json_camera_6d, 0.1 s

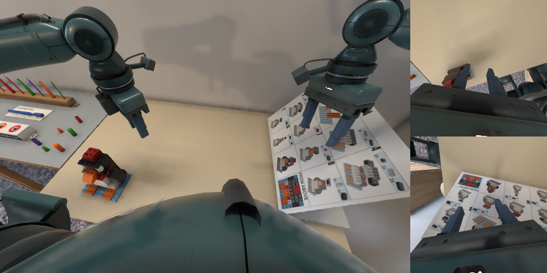R 271 -13 365, 5 80 60, -21 -58 79, 70. L -172 -23 395, 0 65 76, 70 54 -47, 39. Base. Head 10 50. Camera 498, 0 -64 -77
{"right": {"position": [0.271, -0.013, 0.365], "rotation": [-0.976, 0.165, -0.142, -0.213, -0.578, 0.787], "gripper": 0.070}, "left": {"position": [-0.172, -0.023, 0.395], "rotation": [0.716, -0.533, 0.451, 0.698, 0.543, -0.467], "gripper": 0.039}, "base": [0.000, 0.000, 0.000], "head": [0.172, 0.871]}

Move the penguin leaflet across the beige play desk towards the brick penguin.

{"right": {"position": [0.290, -0.030, 0.353], "rotation": [-0.989, -0.115, 0.091, 0.139, -0.546, 0.826], "gripper": 0.070}, "left": {"position": [-0.172, -0.022, 0.395], "rotation": [0.718, -0.531, 0.451, 0.696, 0.545, -0.467], "gripper": 0.039}, "base": [0.000, 0.000, 0.000], "head": [0.171, 0.871]}
